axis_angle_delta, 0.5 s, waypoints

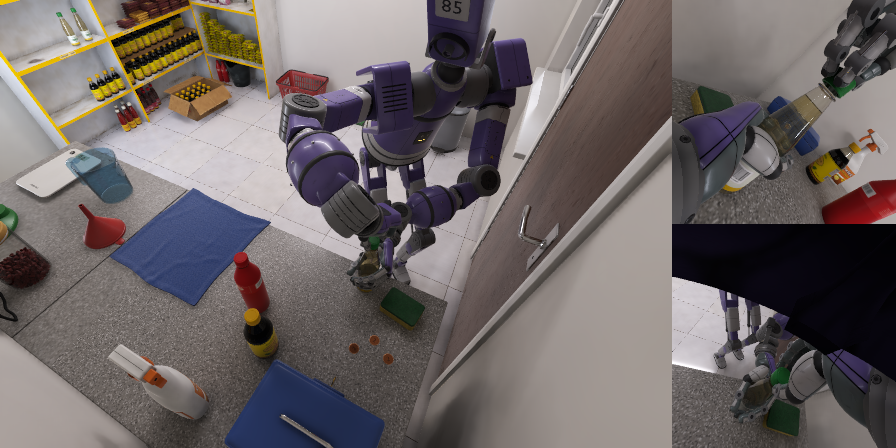R 458 -355 1071, -1 0 -100, -47 88 0, 21, tips 15 28 124, 24 64 125, 6 64 125, -10 43 56. L 463 -396 950, 16 -98 -14, -99 -16 0, 3, tips 15 -36 122, 21 -59 123, 4 -49 122, -12 -53 119. Camera 841 -563 1632, -62 20 -76, 30 95 0

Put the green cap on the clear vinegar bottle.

right position: 0.0 0.0 -0.1; rotation: -0.01 0.00 -1.00 51.2; gripper: 0.6; thumb: 0.3 1.8 -0.5; index: -0.2 -1.0 -0.3; middle: 0.0 -0.8 -0.2; ring: 0.0 0.0 0.1
left position: 0.0 0.0 0.0; rotation: 1.00 0.03 0.07 0.1; gripper: 0.0; thumb: 0.1 -1.0 -0.3; index: 0.0 0.6 -0.2; middle: 0.0 0.0 0.0; ring: 0.0 0.2 0.0
